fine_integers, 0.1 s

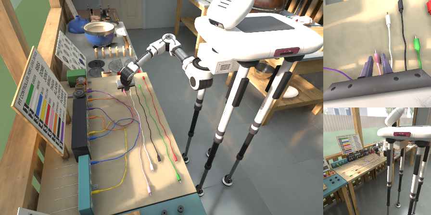R 640 -281 25, 5 -49 -87, -100 -10 0, 23. Base. Camera 766 849 882, -25 -70 -67, -96 29 5
64043,-28089,2489,20362,-18442,5347,2339,0,0,0

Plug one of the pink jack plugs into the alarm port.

64044,-28090,1690,20363,-18446,5337,2339,9,2,-1
